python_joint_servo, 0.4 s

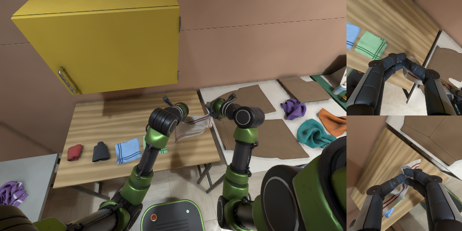R joints 18 -4 139 40 -83 127, 505 -265 1073, 49 -2 -87, -65 -68 -35, 0, tips 0 -6 142, 12 8 145, -12 7 144. L joints -40 10 124 2 -74 149, 512 -88 1072, 50 -2 -87, 41 -87 26, 0, tips 0 3 143, 12 -4 144, -12 -7 146. Torso joints 658. Base. Head -9 54. Camera 105 -12 1654, 57 -9 -81, -15 -99 0
right.servo_j([0.309, -0.062, 2.434, 0.698, -1.446, 2.219])
right.gripper.move(0.000)
right.move_thumb(0.000, -0.006, 0.142)
right.move_index(0.012, 0.008, 0.145)
right.move_middle(-0.012, 0.007, 0.144)
left.servo_j([-0.694, 0.177, 2.160, 0.034, -1.283, 2.601])
left.gripper.move(0.000)
left.move_thumb(0.000, 0.003, 0.143)
left.move_index(0.012, -0.004, 0.144)
left.move_middle(-0.012, -0.007, 0.146)
torso.move(0.658)
base.move(0.000, 0.000, 0.000)
head.move(-0.152, 0.951)

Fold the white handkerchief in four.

right.servo_j([0.303, -0.084, 2.453, 0.682, -1.473, 2.234])
right.move_thumb(0.000, 0.000, 0.140)
right.move_index(0.012, 0.003, 0.142)
right.move_middle(-0.012, 0.002, 0.142)
left.servo_j([-0.697, 0.155, 2.180, 0.044, -1.306, 2.622])
left.move_thumb(0.000, -0.003, 0.140)
left.move_index(0.012, 0.000, 0.142)
left.move_middle(-0.012, 0.000, 0.143)
head.move(-0.152, 0.949)
